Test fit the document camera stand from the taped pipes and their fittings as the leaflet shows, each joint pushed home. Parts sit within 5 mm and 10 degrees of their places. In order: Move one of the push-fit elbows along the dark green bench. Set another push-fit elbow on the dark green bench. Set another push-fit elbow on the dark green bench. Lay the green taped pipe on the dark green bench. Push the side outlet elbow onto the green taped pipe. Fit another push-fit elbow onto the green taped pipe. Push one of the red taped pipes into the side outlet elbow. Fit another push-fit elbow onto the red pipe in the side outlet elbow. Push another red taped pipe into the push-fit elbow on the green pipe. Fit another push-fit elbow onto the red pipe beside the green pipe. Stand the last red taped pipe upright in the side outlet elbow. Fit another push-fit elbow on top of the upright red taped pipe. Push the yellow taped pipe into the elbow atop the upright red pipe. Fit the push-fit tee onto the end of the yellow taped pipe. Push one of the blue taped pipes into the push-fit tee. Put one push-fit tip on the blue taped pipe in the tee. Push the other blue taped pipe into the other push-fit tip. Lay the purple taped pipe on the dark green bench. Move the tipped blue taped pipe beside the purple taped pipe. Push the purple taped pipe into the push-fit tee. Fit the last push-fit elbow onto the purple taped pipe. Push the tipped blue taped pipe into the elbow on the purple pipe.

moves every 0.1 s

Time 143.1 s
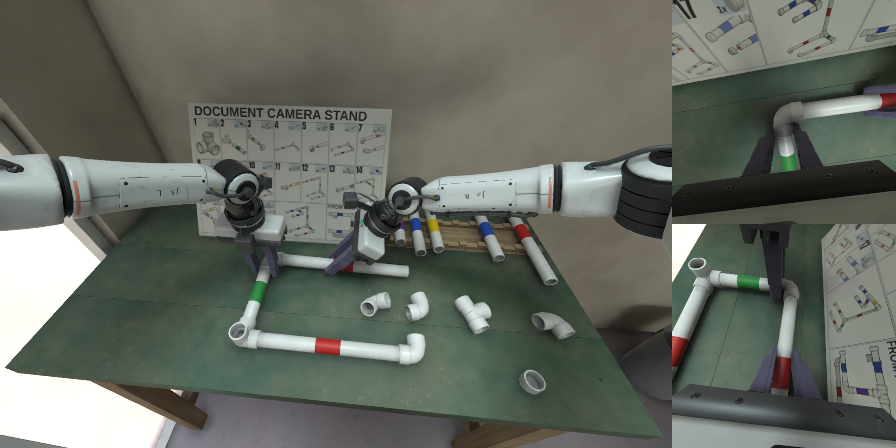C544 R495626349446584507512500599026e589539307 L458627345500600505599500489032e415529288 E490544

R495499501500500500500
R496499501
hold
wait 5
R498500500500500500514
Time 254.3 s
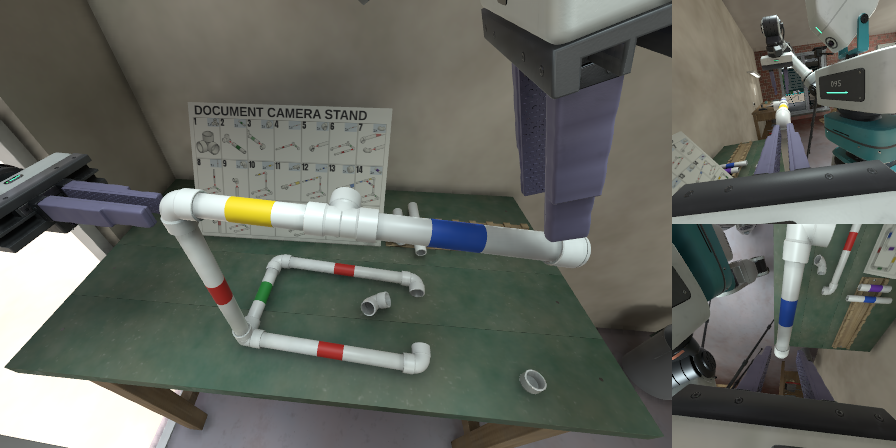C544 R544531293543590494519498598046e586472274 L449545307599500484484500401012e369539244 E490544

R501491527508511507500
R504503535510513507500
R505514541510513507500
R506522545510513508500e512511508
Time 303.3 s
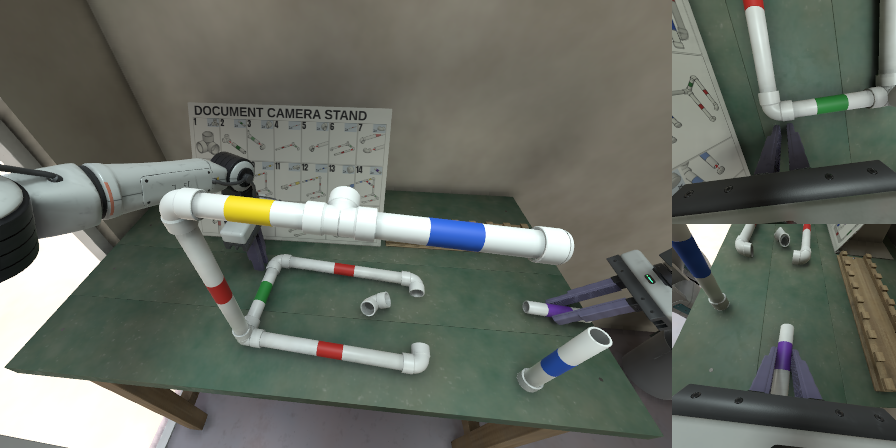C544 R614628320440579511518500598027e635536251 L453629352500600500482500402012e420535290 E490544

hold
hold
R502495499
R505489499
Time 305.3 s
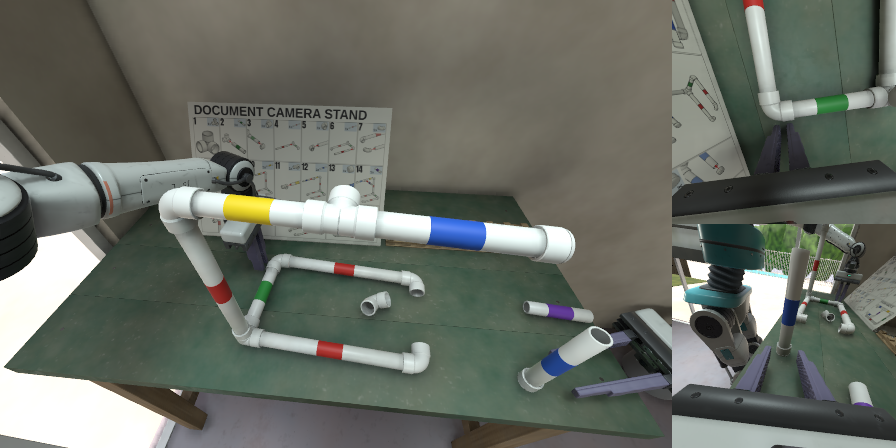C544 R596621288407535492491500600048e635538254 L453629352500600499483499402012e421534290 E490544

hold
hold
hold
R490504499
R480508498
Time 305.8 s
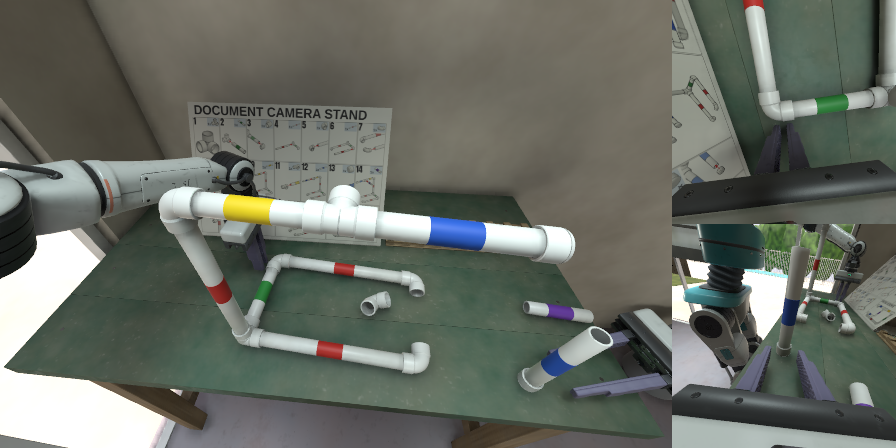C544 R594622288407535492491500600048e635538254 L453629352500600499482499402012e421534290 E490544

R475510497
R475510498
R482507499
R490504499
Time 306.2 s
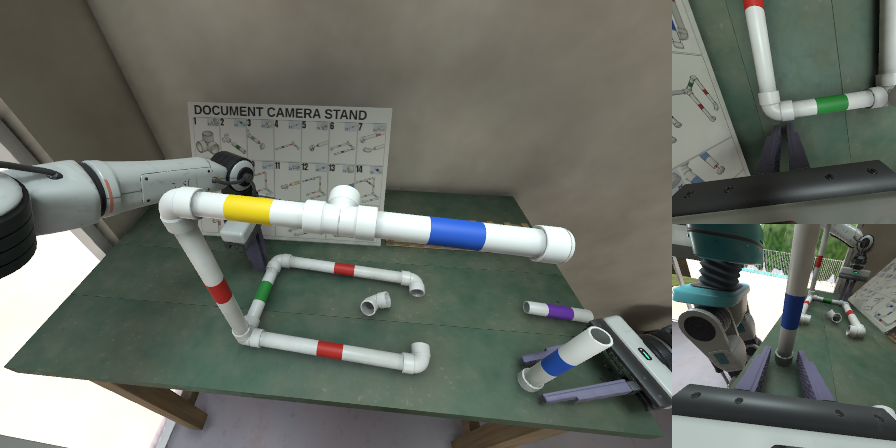C544 R584626287407535492491500600048e635539254 L453629352500600499482499402012e421534290 E490544

R496502499
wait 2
R500500500500500500460
R500500500500500500460
R500500500500500500460
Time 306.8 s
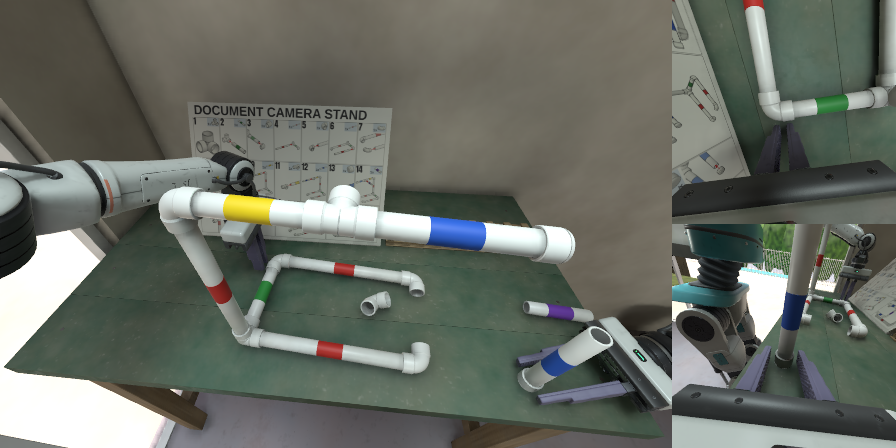C544 R583626287407535492491500600048e635539254 L453629352500600499482499402012e421534290 E490544

hold
R500500500500500500460
R500500500500500500490
R500498500500500500490
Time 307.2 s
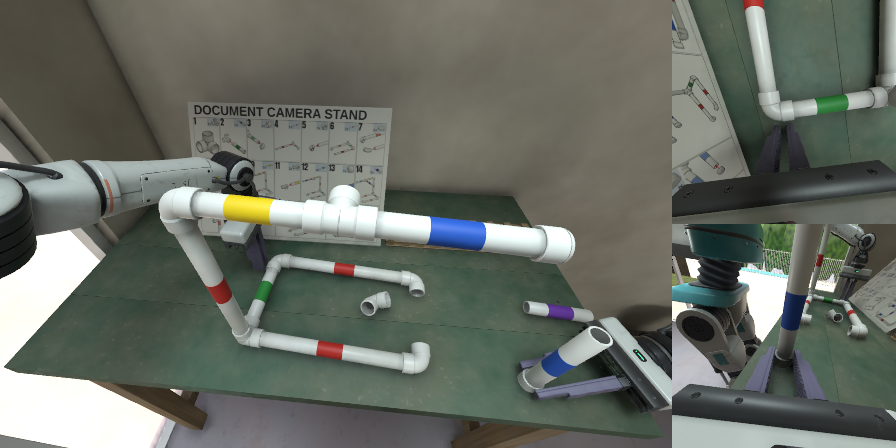C544 R583626287407535492491500600033e635539254 L453629352500600499482499402012e421534290 E490544

R500492500500500500490
R500485501
R500483504499500496500
R501486507498500492500
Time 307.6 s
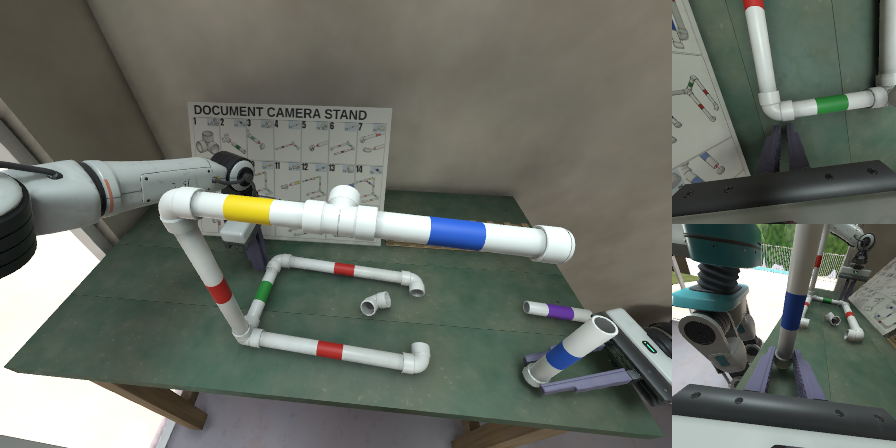C544 R583620288409540491491502600033e636537247 L453629352500600499482499402012e421534290 E490544

R502493511498500488500
R502499513498500484500
R502501514497500483500
R503502514497501483500
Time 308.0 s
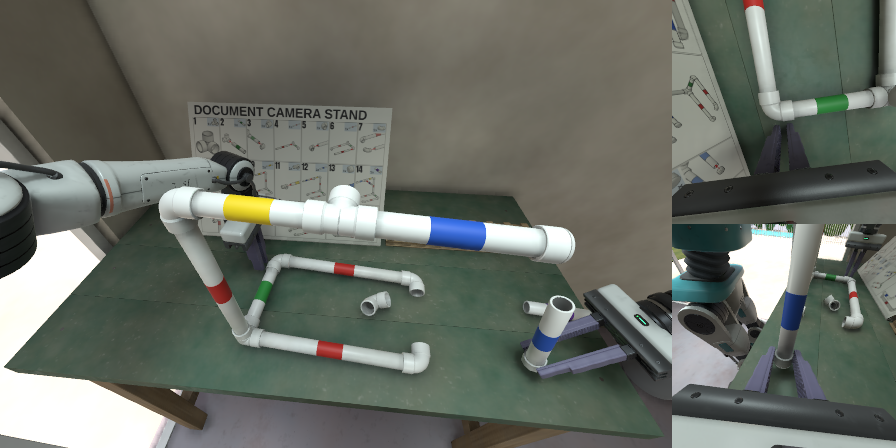C544 R584620294421560489492508599033e637535240 L453629352500600499482499402012e421534290 E490544

R504502514498501483500
R504501514498501483500
R504501514497501482500
R503501514497500482500
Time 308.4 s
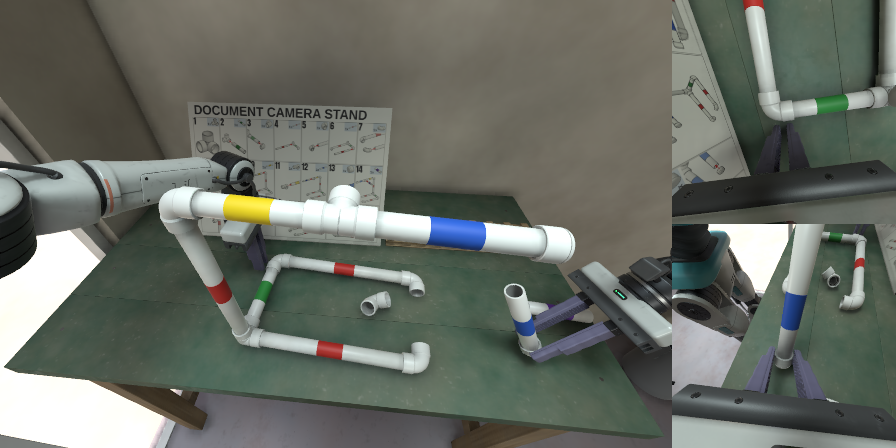C544 R586620300440579488497513599033e637534241 L453629352500600499482499402012e421534290 E490544

R504500514497500483500
R504500514497501483500
R504500514498501483500
R505500514498500483500
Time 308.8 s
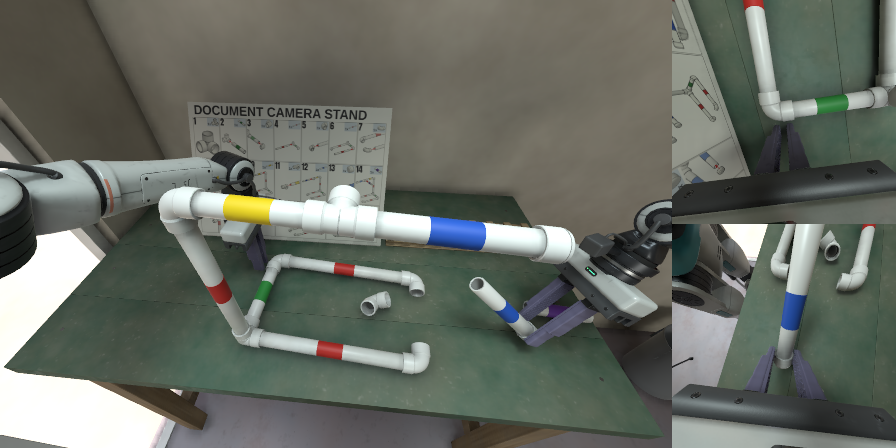C544 R588620306463592485501517599033e636535248 L453629352500600499482499402012e421534290 E490544

R505499514498500483500
R505499514497501482500
R505499514497501482500
R505498514498501483500
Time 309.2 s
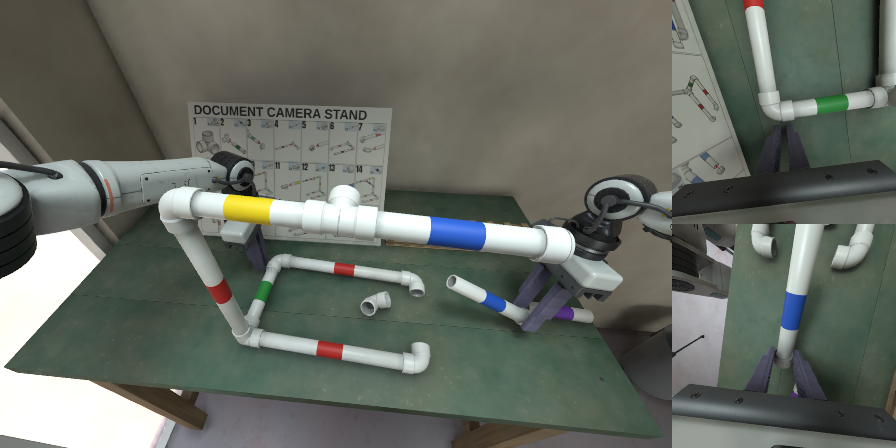C544 R590620313489597481507520598033e633536260 L453629352500600499482499402012e421534290 E490544

R505498513498500483500
R505498513498500482500
R505497514497501482500e483511531
R505497514497501483500e483511529
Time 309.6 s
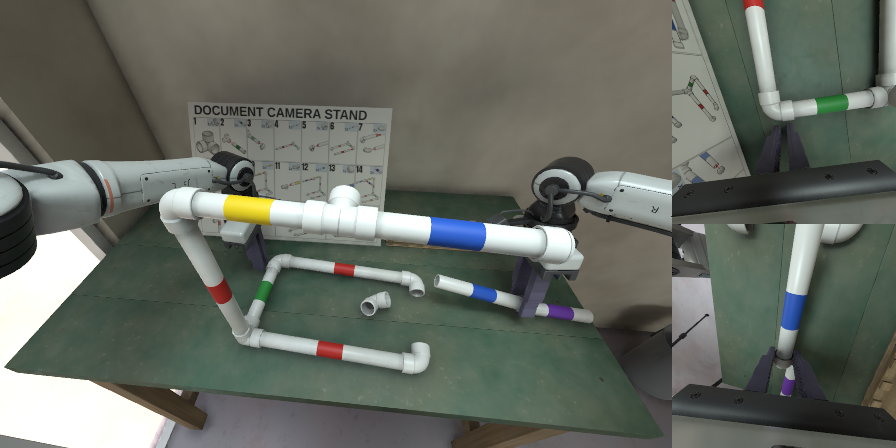C544 R593619319515596476514521597033e627538273 L453629352500600500482500402012e421534290 E490544

R504499512498500484500
R504501512499500486500
R502508507499500491500
R501513503
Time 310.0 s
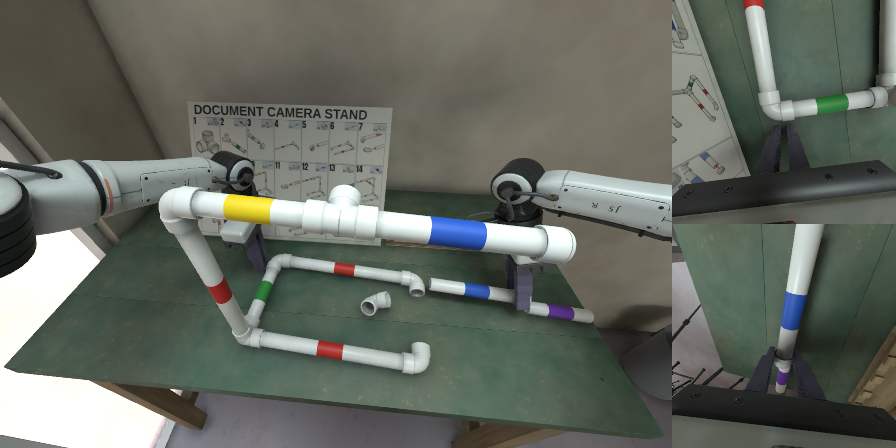C544 R594621323532591474518521596033e620541284 L453629352500600499482499402012e421534290 E490544

R501510500
R500504499500500500500
R500500500
hold
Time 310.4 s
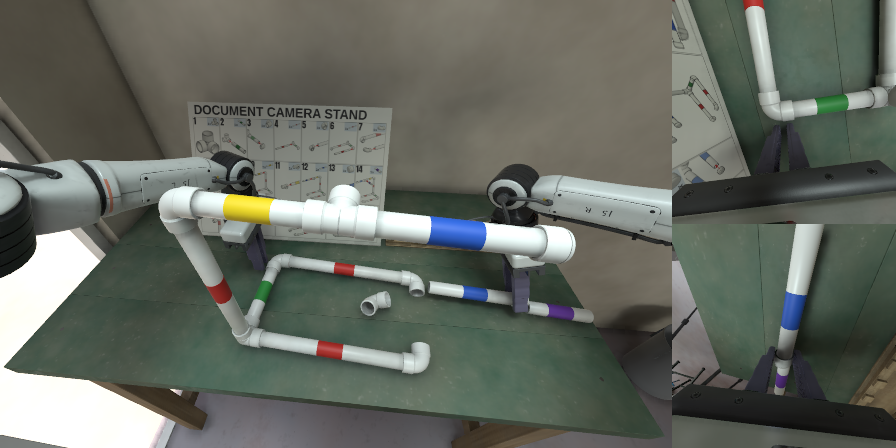C544 R594623323532591474518521596033e619541284 L453629352500600499482500402012e421534290 E490544

hold
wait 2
R499503500
R498507501500499500500
R498509501
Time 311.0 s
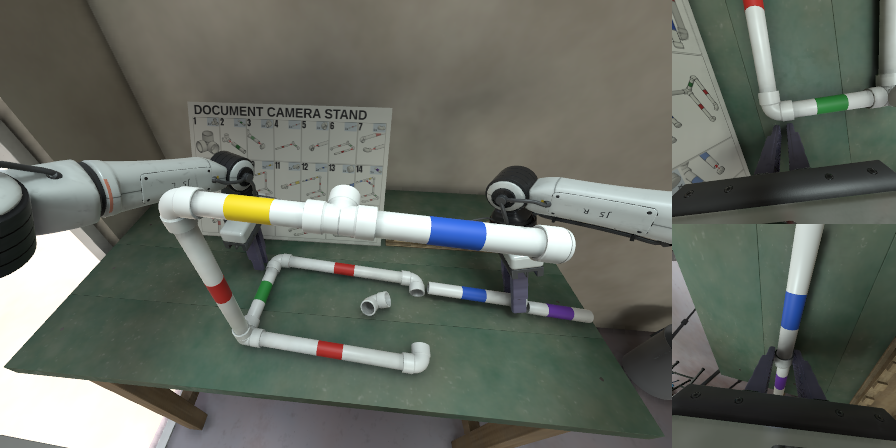C544 R594624323532591474518521596033e619542285 L453629352500600499482499402012e421534290 E490544

R499509501
R499507500
R499504500500500500517
hold
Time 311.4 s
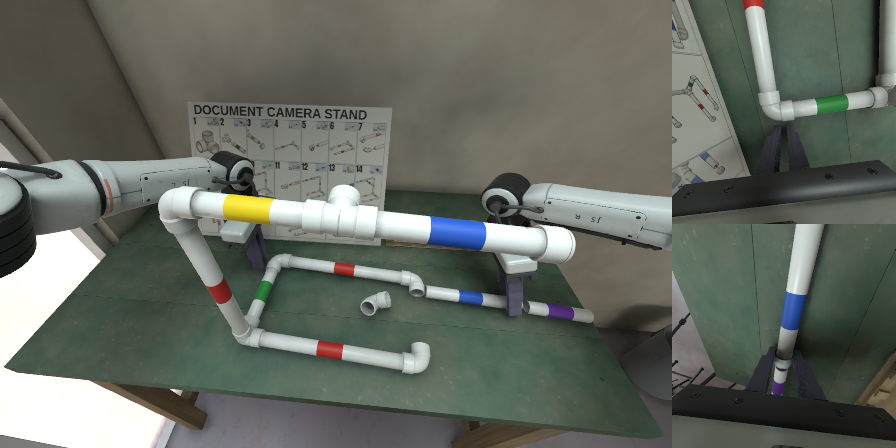C544 R593627323533591474517521596033e618543286 L453629352500600499482499402012e421534290 E490544

R500500500
hold
hold
hold
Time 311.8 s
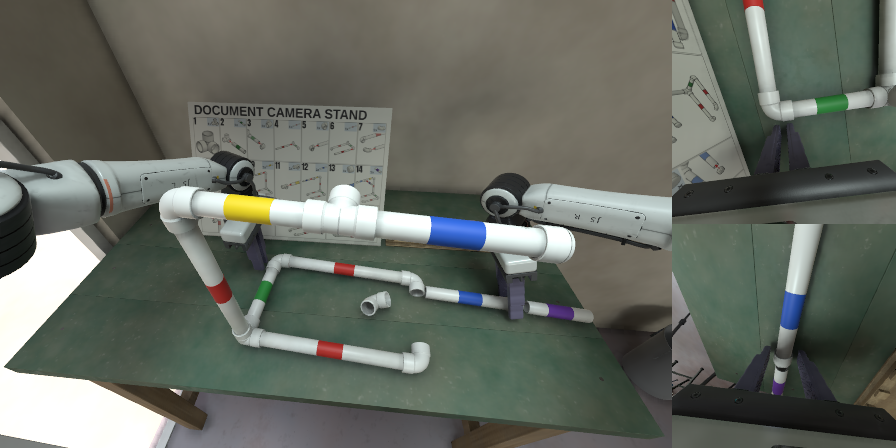C544 R593627323533591475517521596050e618543286 L453629352500600500482500402012e421534290 E490544

R500500500
R498495502
R496488504
R495481505500500501500
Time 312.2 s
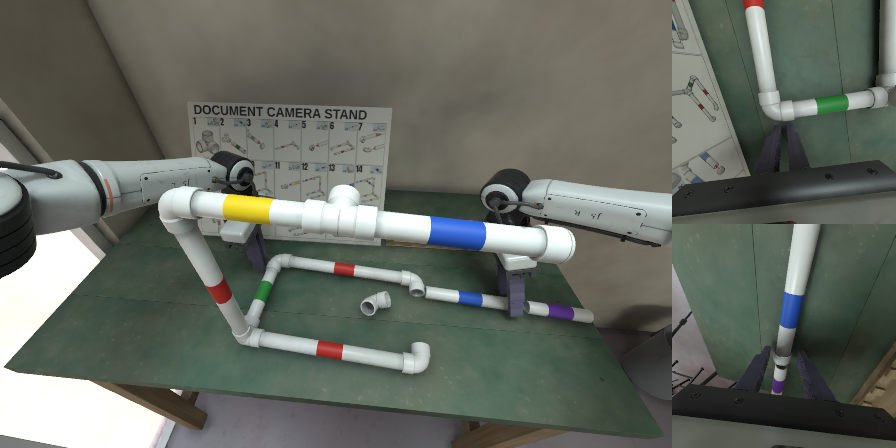C544 R593625324532591475518521596050e618542286 L453629352500600499482499402012e421534290 E490544

R497479504501500504490
R504486502503501509500
R512495498505502513500
R517500496506502516500
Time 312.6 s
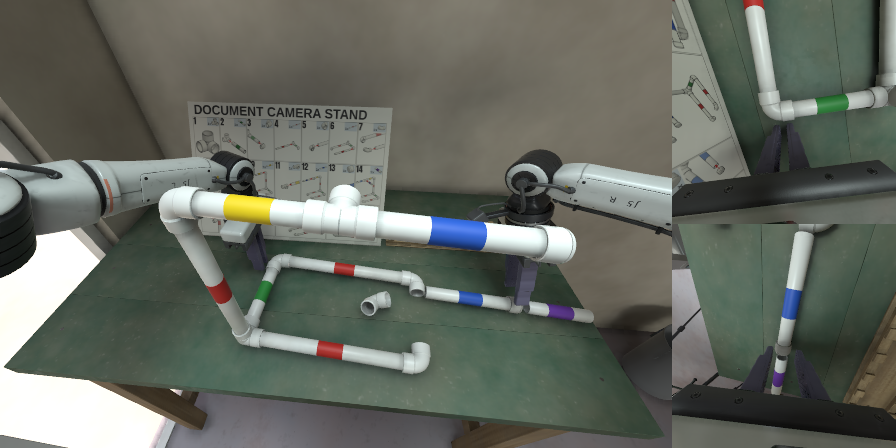C544 R594619325521595479516518597040e623539279 L453629352500600499482499402012e421534290 E490544

R519501495506502517500
R519501496506502517500
R519502496506502518500
R519501495506502518500
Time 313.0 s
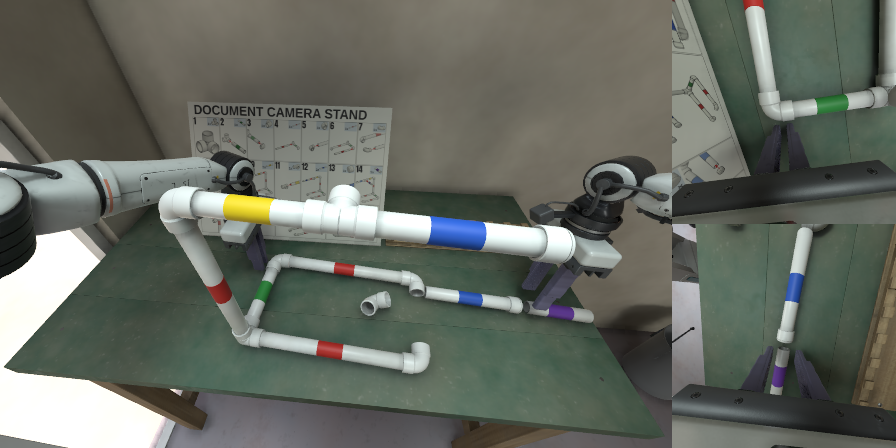C544 R603619323494599487515513598040e632537262 L453629352500600499482499402012e421534290 E490544

R519500495507502517500
R519500496507502517500
R519500496506502517500
R519500496506502517500
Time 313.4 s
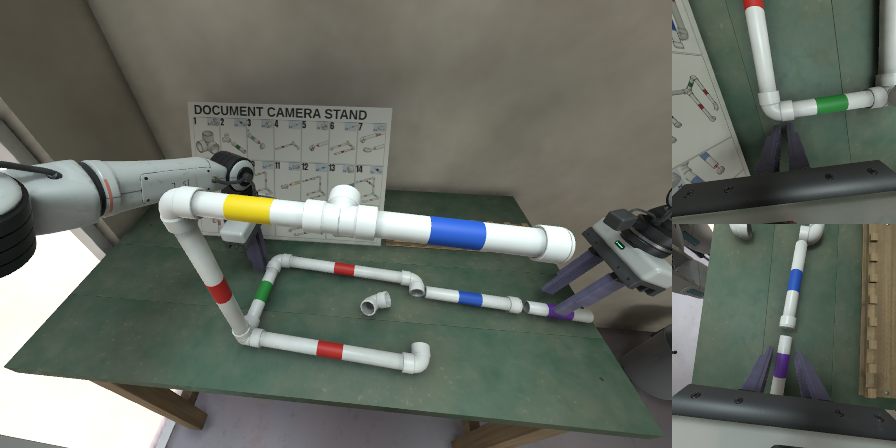C544 R611619321467595498515507599040e636534250 L453629352500600499482500402012e421534290 E490544

R519499495506502518500
R519498495506502518500
R519498495506502516500
R515498497506501513500
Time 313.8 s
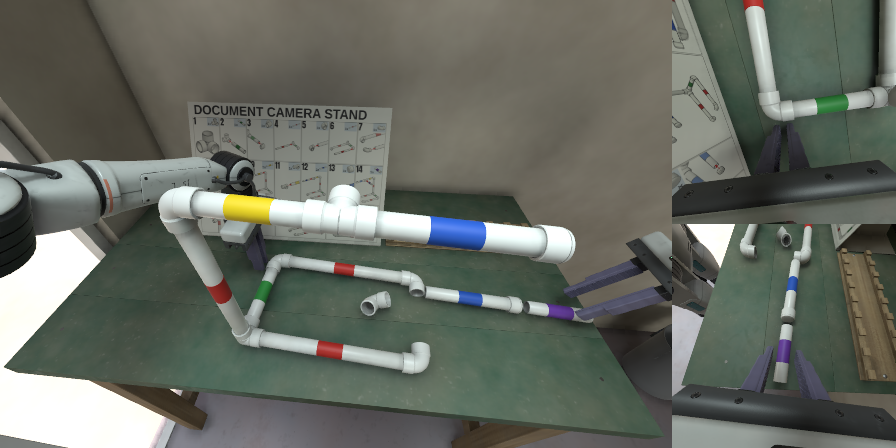C544 R620618319444582508518502598040e636534247 L453629352500600499482500402012e421534290 E490544

R510499498504501510500
R505499499
R501500500
hold
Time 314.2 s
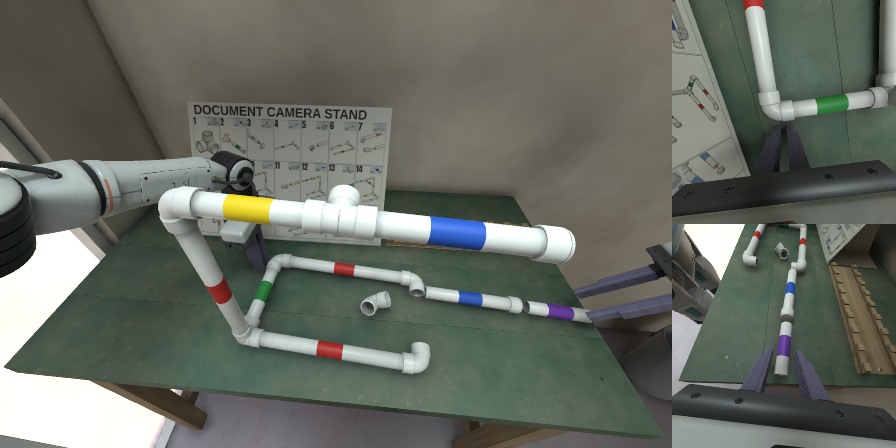C544 R623618318437577512518500598040e636534249 L453629352500600499482500402012e421534290 E490544

hold
hold
hold
hold
R494507501501500500500
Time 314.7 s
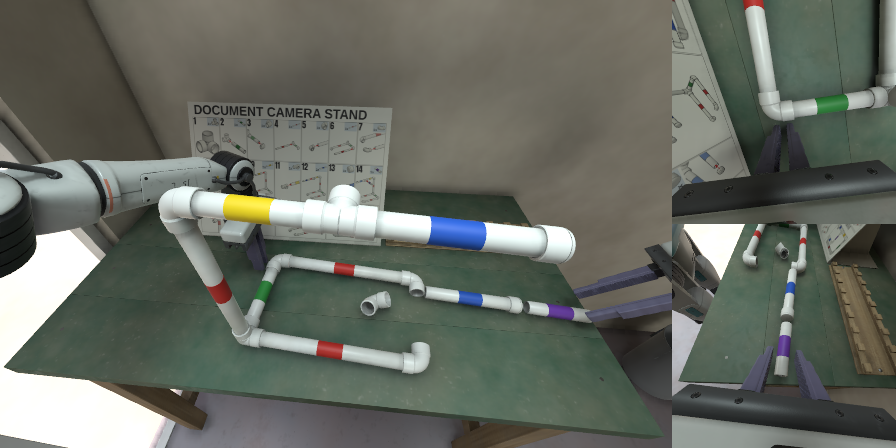C544 R623618318437577512518500598040e636534249 L453629352500600499482499402012e421534290 E490544

R488515502
R485519503
R485519503
R489514502
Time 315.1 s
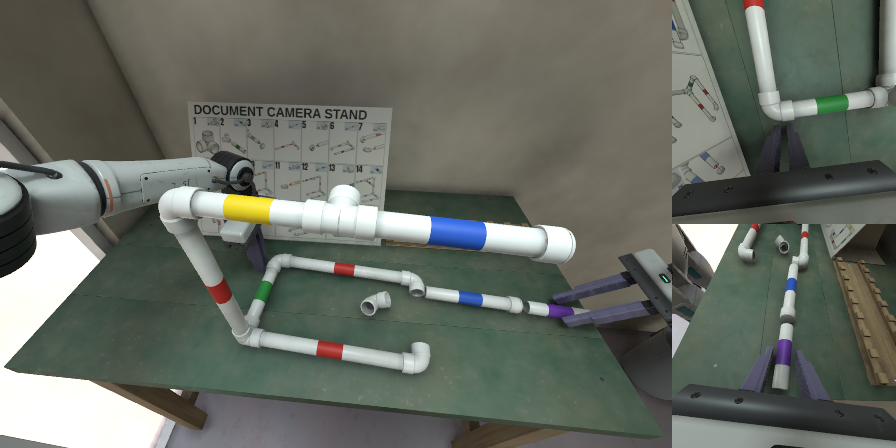C544 R616626319437577512518500598040e635536251 L453629352500600499482499402012e421534290 E490544

R494508501
R497503500
hold
hold
R501500500500500500460
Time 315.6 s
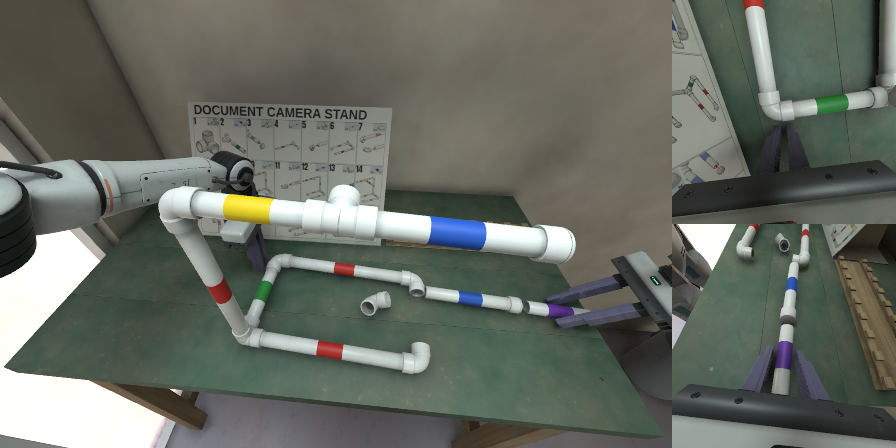C544 R615628319437577512518500598040e635536252 L453629352500600499482499402012e421534290 E490544

hold
hold
hold
hold
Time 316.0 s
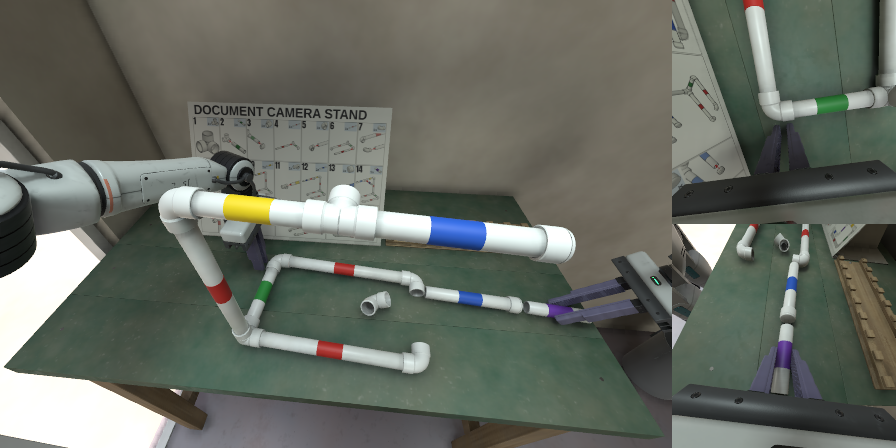C544 R615628319437577512518500598026e635536252 L453629352500600499482499402012e421534290 E490544

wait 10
R498499500 L501500500
R496499500 L502500500
R493499501 L504500499501499500500
R490498501 L505500499
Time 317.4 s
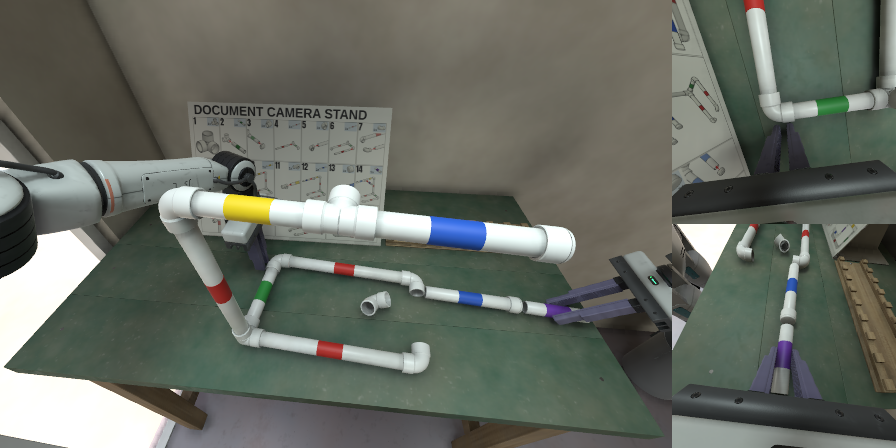C544 R613628319437577512518500598026e635536251 L454629352500600500483500401012e421534290 E490544

R491498501 L504500499
R493499501 L503501499
R494500501 L503500499
R494500501 L503500499
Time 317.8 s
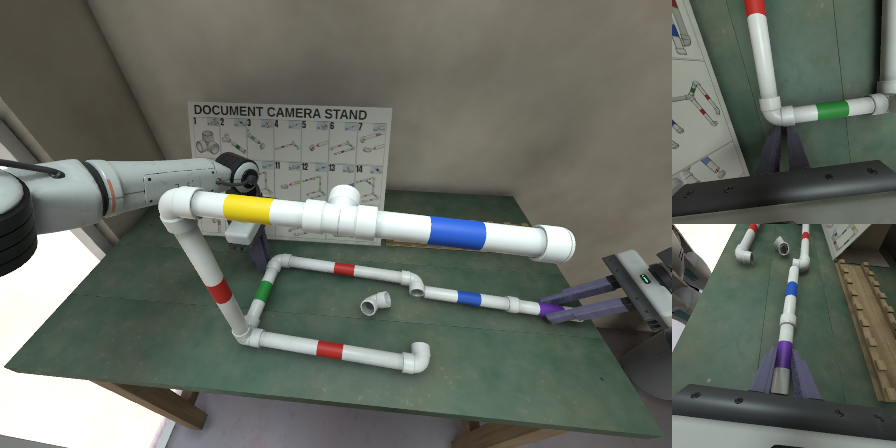C544 R610627320437577512518500598026e636535250 L455629352500600500483500401012e421534290 E490544

R492499501500500501500 L505500499
R490500502 L507500499
R490500502 L508500499
R488500502 L509500498
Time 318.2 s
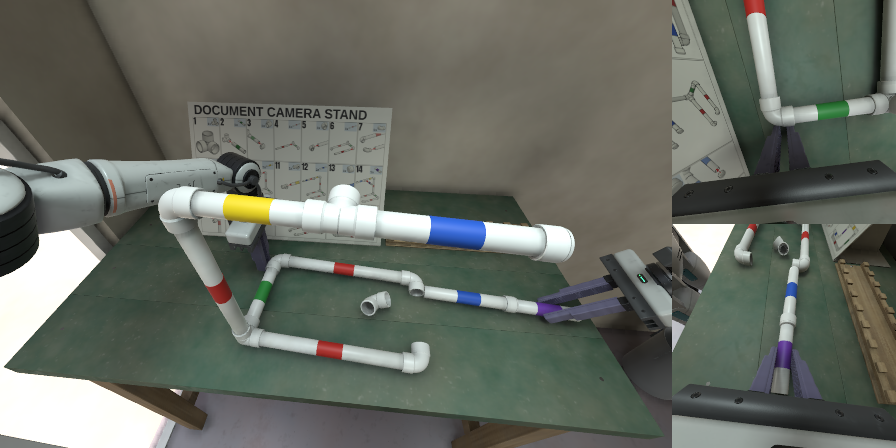C544 R609627320438577512519500598026e636535250 L455629352499600501483500401012e422534291 E490544

R488500502 L510500498
R489500502
R489500502 L511500498
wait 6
R491500502 L510500498
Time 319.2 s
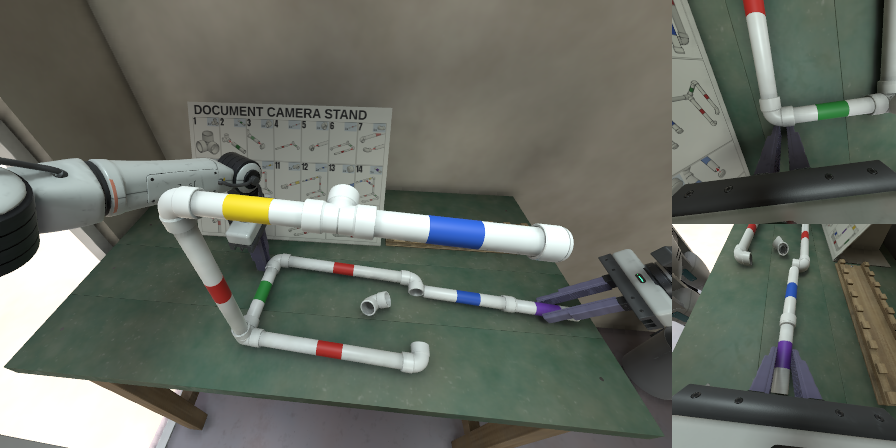C544 R609627320438578512519500598026e636535250 L455629352498600501483500401012e422533291 E490544

R494500501 L508500499
R499500500 L504500499
R504499499 L499500500
R507500498 L496500500
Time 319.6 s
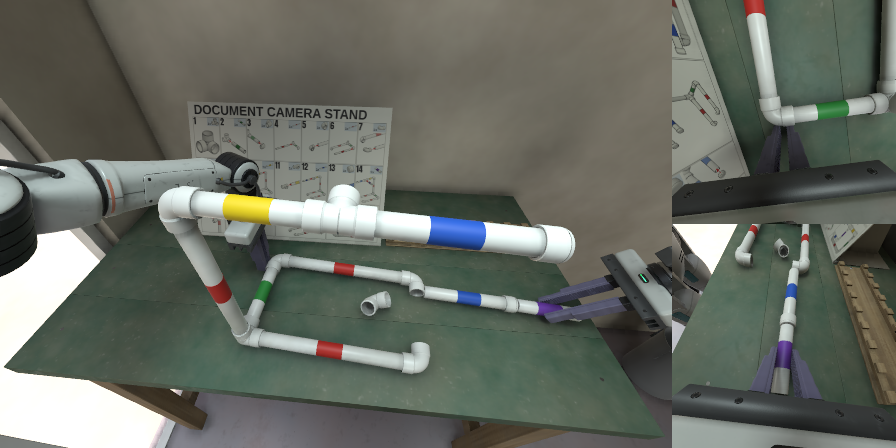C544 R610627320437576512518500598026e636535250 L455629352500600500483500401012e421534290 E490544

R509498498 L494498501
R506486499501500500500 L495488501
R501472502502499501500 L497474501500499500500
R488465507505494503500 L499460499500496500500
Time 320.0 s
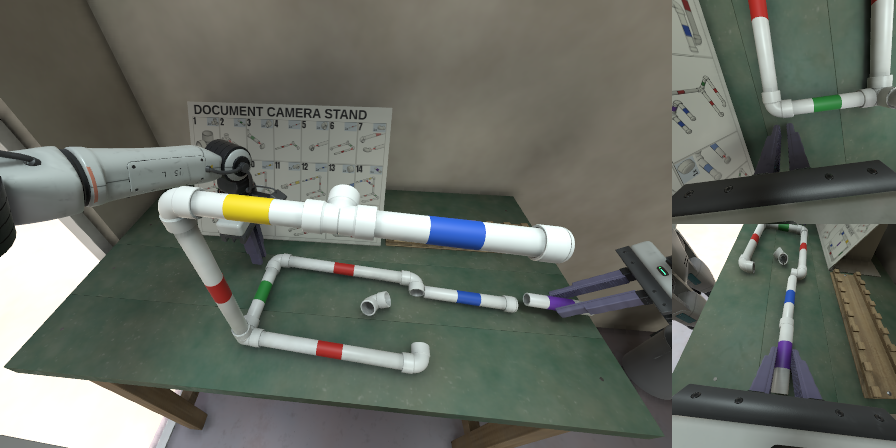C544 R611619320436575513517497599026e636534248 L453621352500600501485500401012e419531290 E490544

R474465512508490506500 L500450497500492500540
R467466515510488507500 L501447496499489500540
R465465516511487508500 L503446495499486500540
R465465516511487508500 L504446495500485500540e500468493
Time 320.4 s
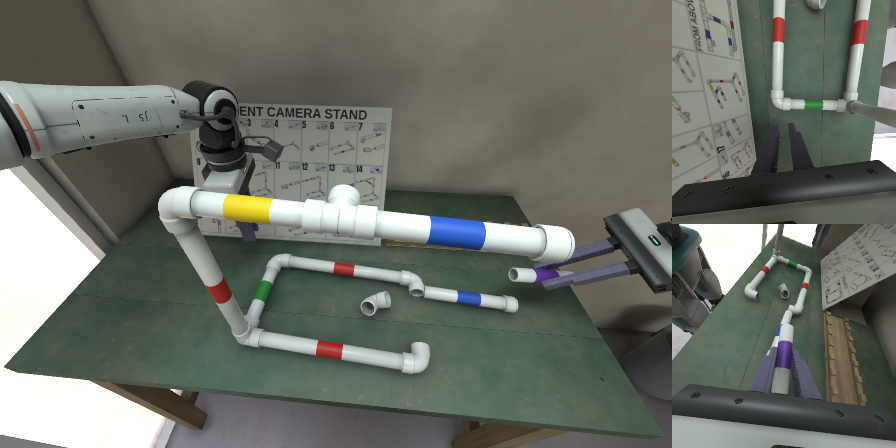C544 R597603327426566511499483598026e636534249 L454597350500600501503501400029e416517287 E490544

R465466516511487508500 L504447496500485500540e503470493
R466466515511487508500 L503447496499485500540e505474493
R466467514511488508500 L503447496499485500536e507475493
R465468512511488508500 L503446495500485500500e507475492
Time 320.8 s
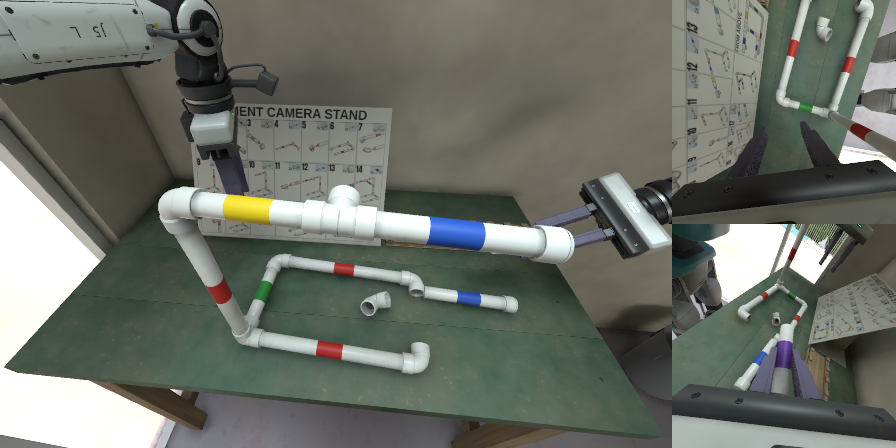C544 R581588333417556506483465592026e634535255 L456573348500600500526500404071e418505284 E490544

R465469510511487507500 L504447494500485500500e509477492
R465470508511487507500 L506450493499485500500e511479491
R466472507511488508500e494498518 L508453490499485500500e512479492
R466473505511488508500 L512458484500485500500
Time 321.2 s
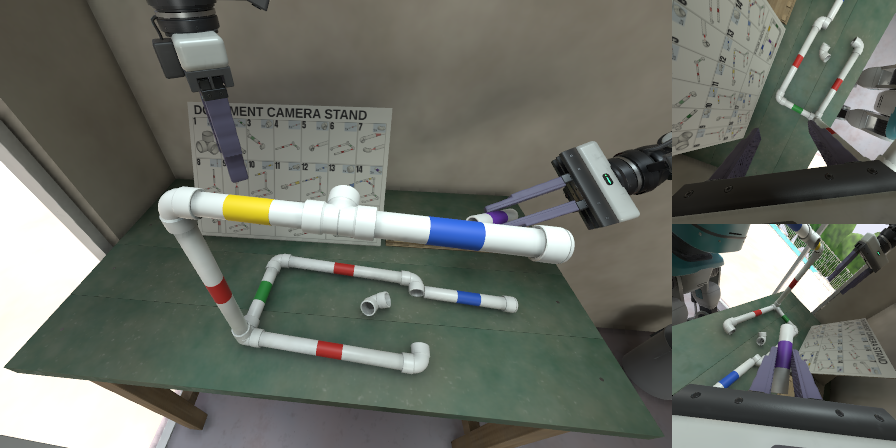C544 R566575337411546498471448580026e632536263 L459551344500600500548500412088e422495280 E490544

R465474503511487507500 L517464478500485500500
R465475502511487507500 L521470471500484500500
R466475503511488508500 L525476467500483500500
R466475501511488508500 L528480462499483500500
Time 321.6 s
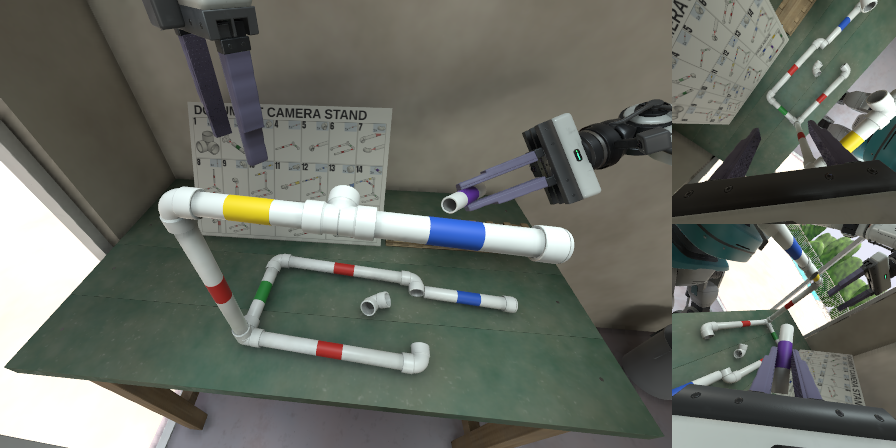C544 R550564338408537486463432563026e628536272 L469538331500600501569501427088e423485273 E490544

R465476500511488508500 L530482460499483500500e506478481
R465478498511488508500 L530483459499483500500e508478480
R465479496511487507500 L531483459499483499500e509480480
R465480495511487507500 L531482459500483499500
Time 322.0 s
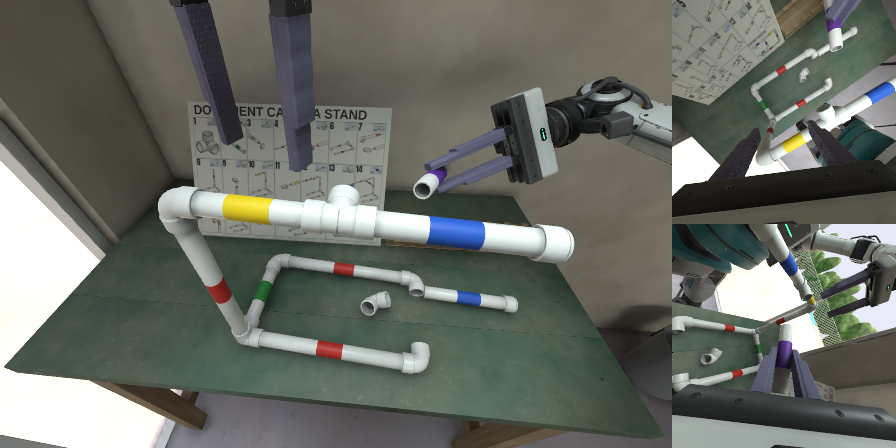C544 R534554337408530474461418542026e621536282 L482530313500600500585500448088e426475264 E490544

R465482493511488508500e484498520 L530484459500483500500
R465483491511488508500 L530490461499483500500
R466483490511488507500 L528499464499483499500
R466484491511488507500 L523516470499483499500
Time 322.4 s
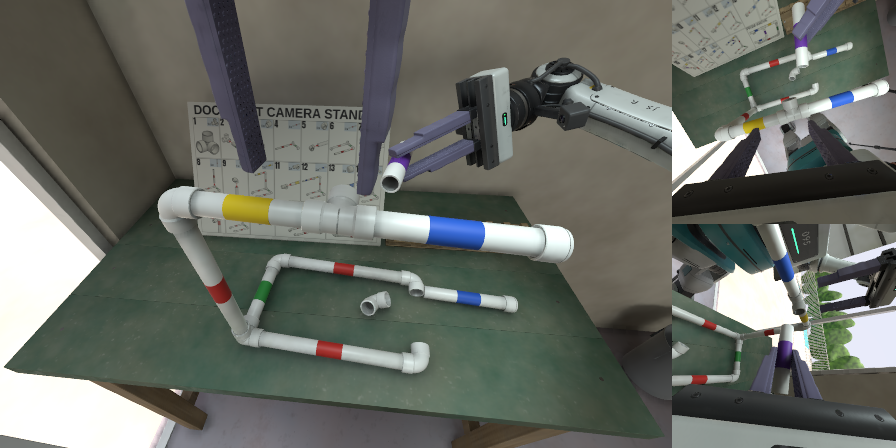C544 R519546333412526461465409520026e613536291 L495528296500600500596500472088e431468256 E490544

R465484491510488507500 L517530476499485500500
R466485490510488507500 L510533487500491500500
R470487489510489507500e478496516 L504530495500496499500e500500500
R479492486506493505500 L501523499
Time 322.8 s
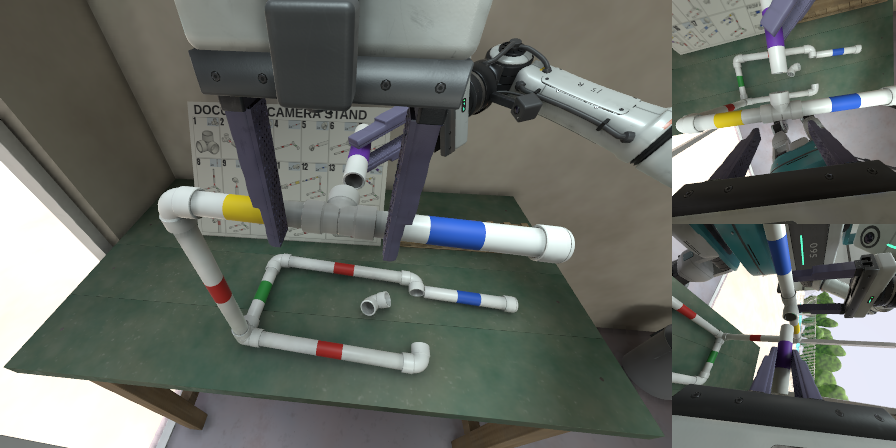C544 R505540328417524449472404500026e603535300 L499542290500600500599500484088e433467254 E490544

R489496484503497502500 L500515500
R496498489 L500508500
L500503500
hold
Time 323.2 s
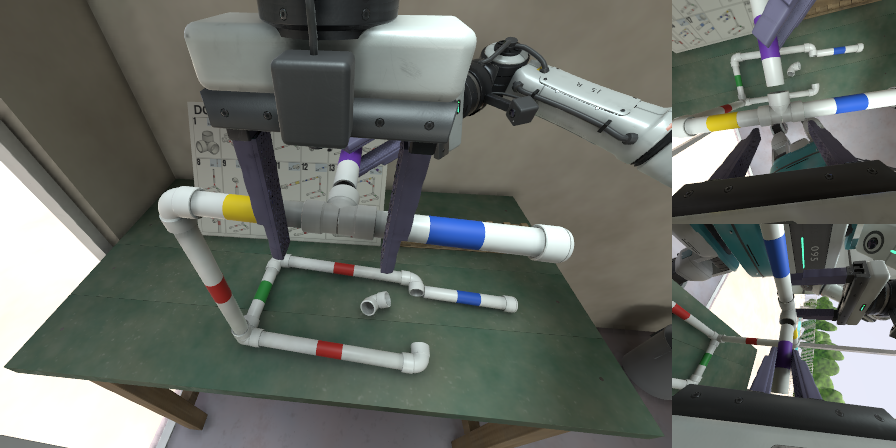C544 R503539324417524449473404498026e603535300 L499545290500600500599500484088e433467255 E490544

hold
hold
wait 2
R500501497 L501499503
R501502494 L501499506
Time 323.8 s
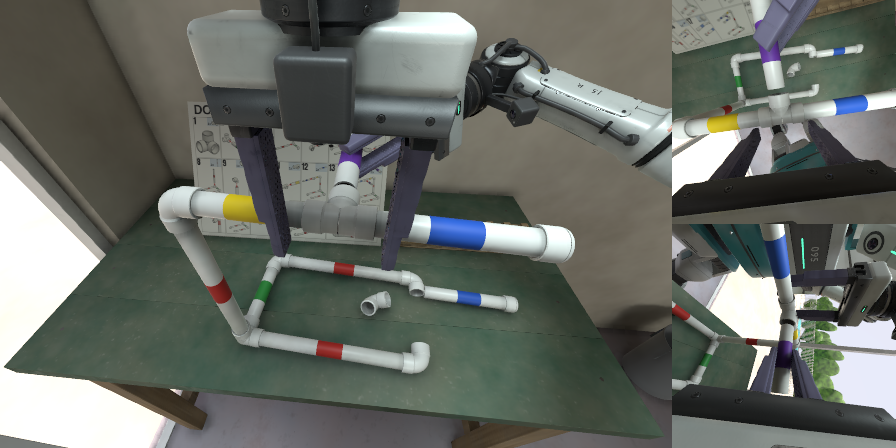C544 R503540323418524449473404498026e604535299 L499545291501600500599499484088e433467255 E490544

R501502492 L501500505500500501500
R500501491 L501501503
R499501490
R499501490
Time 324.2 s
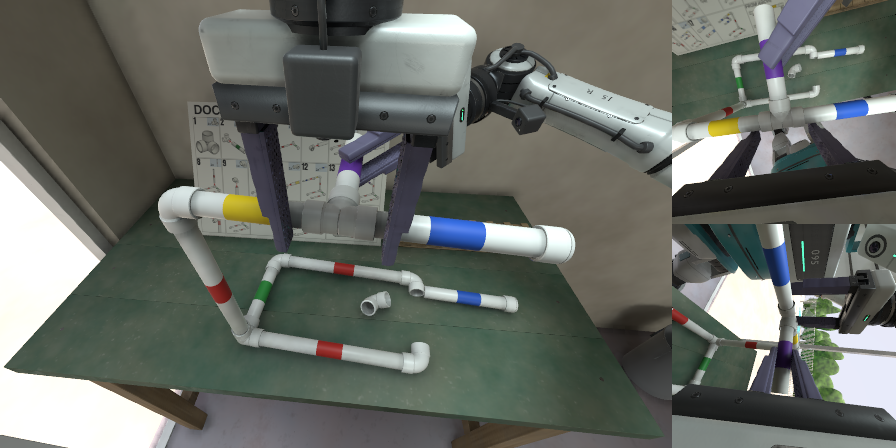C544 R503540319417523449474404498026e606536297 L499545293500600500599500484088e434468256 E490544

R499501491 L500499501
R499500492
R498500491 L500499504
R498500491 L501499506
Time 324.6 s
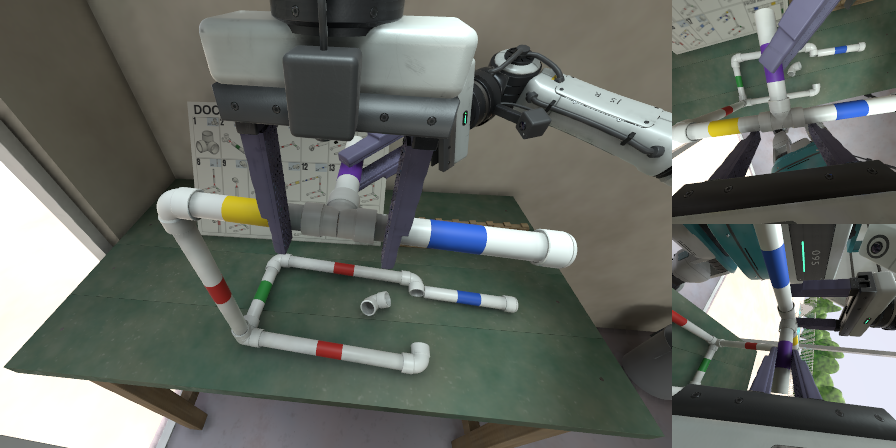C544 R503540318416524450474404498026e608536296 L499545292499600499599501483088e435468256 E490544

R498500490 L501499508
R497500489499498500500 L502499509
R497499488 L502498510
R497499488 L502498512
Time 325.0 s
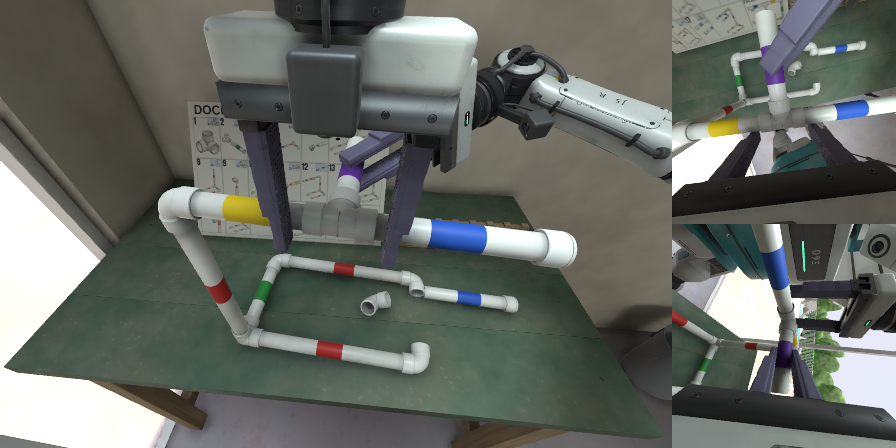C544 R503540318416524451473404498026e609536295 L499545292498600497598501483088e435468257 E490544

R496499487
R496499486 L502498513
hold
hold
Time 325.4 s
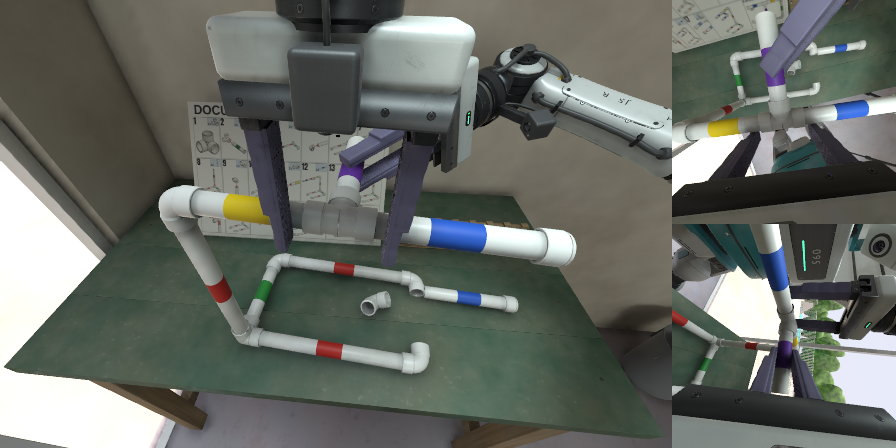C544 R503540318416525452473404498026e609536295 L499545293499600497598501483088e435469258 E490544

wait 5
R497499488 L502498510
R497500490498496500514 L501499508
R498500492 L501499504
R499500495 L500499500
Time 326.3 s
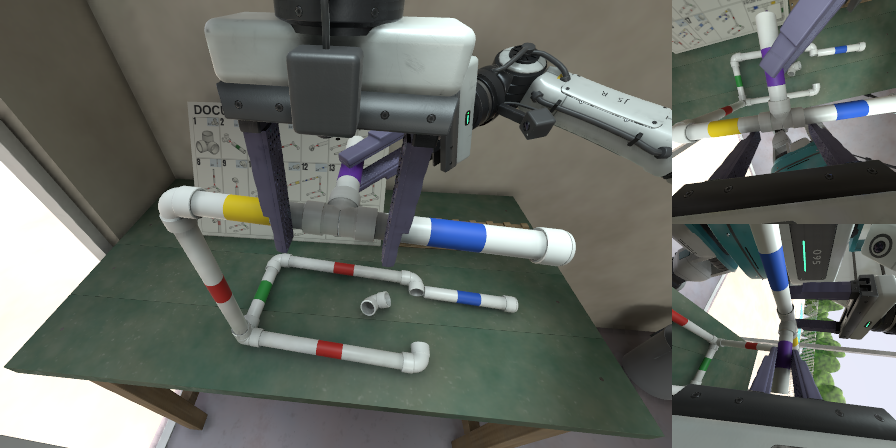C544 R503540317416525451473404497026e609536295 L499545292499600498599501483088e435468257 E490544

R500500497 L499499497
R501500503 L499499495
R501500503 L500492497
L500484499
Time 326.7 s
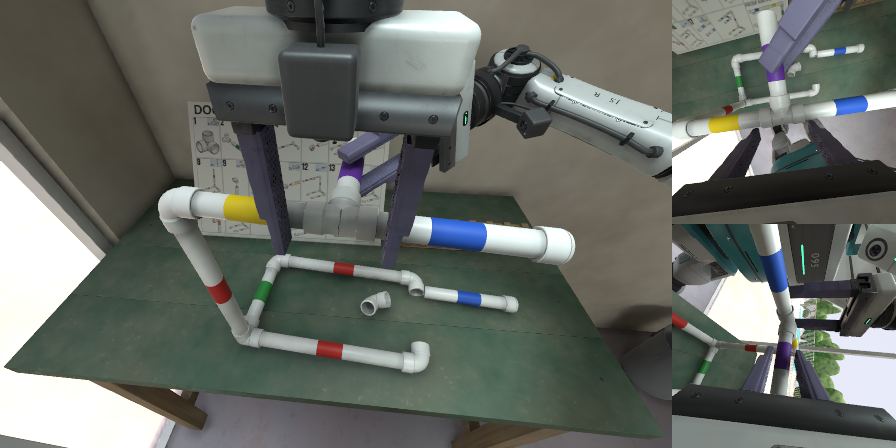C544 R503540317417524449473404498040e608536296 L499544291500600500599500484088e434467255 E490544

L500477500
R501499501 L500475500500501500460
R504498503 L500482500501504499460
R509497505 L500491500502508497460
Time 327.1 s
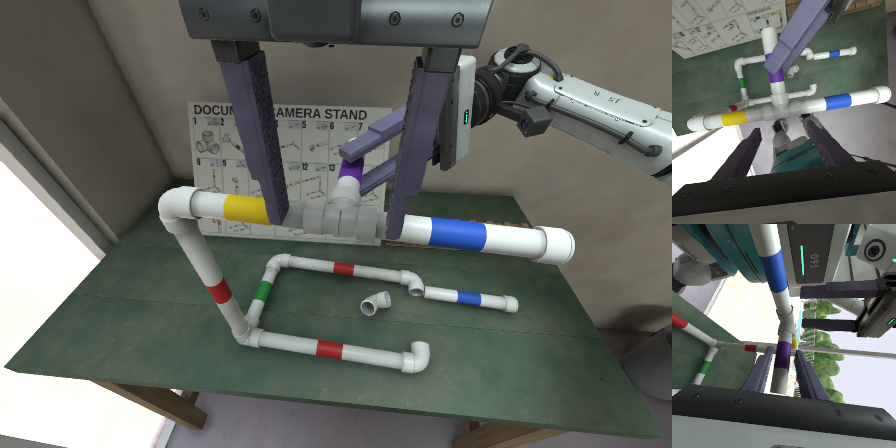C544 R504540318418524449473404499040e608536296 L499534291501600501598500481073e433466254 E490544

R516496510 L500495501503513495460e487500497
R522496513 L500495501504515494460
R525502511498501497500e506495495 L500495501504516494460
R524511508496502493506 L500496500504517494460
